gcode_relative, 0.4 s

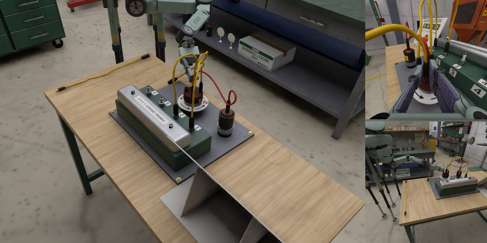R 825 197 154, 97 -1 -25, -2 -100 -1, 14. Base. Camera 1867 -32 864, -73 13 -67, 17 99 1

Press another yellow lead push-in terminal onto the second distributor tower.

G91 G1 X1.4 Y0.6 Z-22.8 A-0.1 B1.4 C0.0 S0.0
